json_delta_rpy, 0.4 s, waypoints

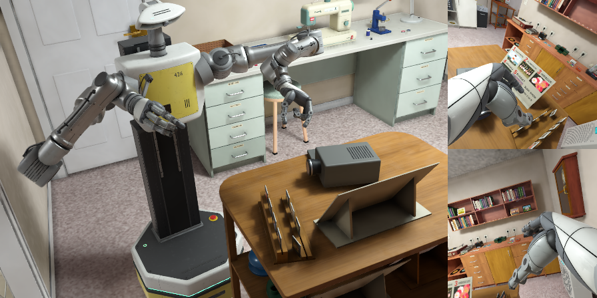R 572 -136 413, 63 63 -46, 78 -46 43, 104, tips 9 -10 133, 25 112 135, 7 113 135, -11 113 131. L 562 273 288, 56 -58 -59, -62 -77 17, 33, tips 13 -16 134, 17 -83 136, 6 -47 80, -11 -44 71. Base. Camera 1604 -479 955, -78 36 -51, 46 88 -8

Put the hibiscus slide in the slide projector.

{"right": {"position": {"x": 0.3, "y": 0.1, "z": -0.1}, "rotation": {"roll": 0.1, "pitch": -0.1, "yaw": 0.0}}, "left": {"position": {"x": 24.0, "y": -54.0, "z": -10.9}, "rotation": {"roll": 6.2, "pitch": -4.6, "yaw": -16.0}, "grip": 0.14, "thumb": {"thumb_x": 1.8, "thumb_y": -13.5, "thumb_z": 0.0}, "index": {"index_x": -0.6, "index_y": 13.4, "index_z": -0.9}, "middle": {"middle_x": 0.3, "middle_y": 0.2, "middle_z": -0.3}, "ring": {"ring_x": 0.2, "ring_y": 0.5, "ring_z": 0.5}}}
